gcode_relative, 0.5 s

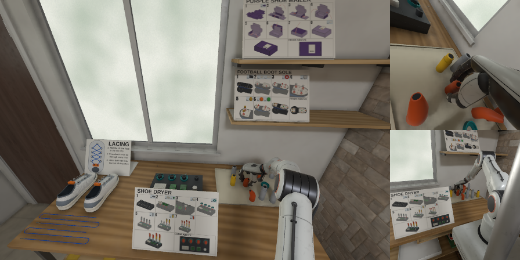R 804 -150 44, 7 1 -100, 78 63 6, 33, tips 22 37 177, 34 92 178, 9 92 179, -14 61 79, -31 59 72. Base. Camera 34 162 854, 88 7 -46, 8 -100 0

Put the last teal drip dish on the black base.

G91 G1 X-10.4 Y-1.1 Z35.9 A0.0 B0.0 C0.0 S65.9
M100 (thumb) -0.1 -14.0 0.0
M100 (index) -0.1 16.9 0.0
M100 (middle) 0.1 16.2 -0.8
M100 (ring) 0.4 -2.8 11.6
M100 (little) -0.7 -2.0 9.1
